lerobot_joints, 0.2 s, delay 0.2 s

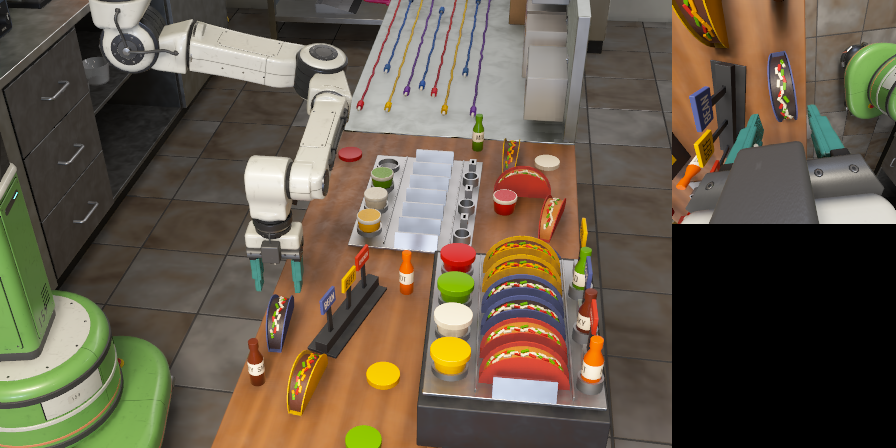R joints 3 80 98 97 -79 -84 -4, 601 -370 925, 0 0 -100, -99 13 0, 61. Torso joints 459. Base. Camera 725 -1620 1917, -1 82 -57, 100 -2 -4
{"j1.pos": 2.9, "j2.pos": 80.1, "j3.pos": 97.6, "j4.pos": 97.2, "j5.pos": -79.2, "j6.pos": -83.9, "j7.pos": -3.6, "grip.pos": 65, "t1.pos": 458.9, "forward.pos": 0.0, "left.pos": 0.0, "turn_left.pos": 0.0}

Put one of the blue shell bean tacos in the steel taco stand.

{"j1.pos": 4.4, "j2.pos": 79.3, "j3.pos": 97.9, "j4.pos": 95.6, "j5.pos": -78.6, "j6.pos": -83.5, "j7.pos": -2.3, "grip.pos": 65, "t1.pos": 458.9, "forward.pos": 0.0, "left.pos": 0.0, "turn_left.pos": 0.0}
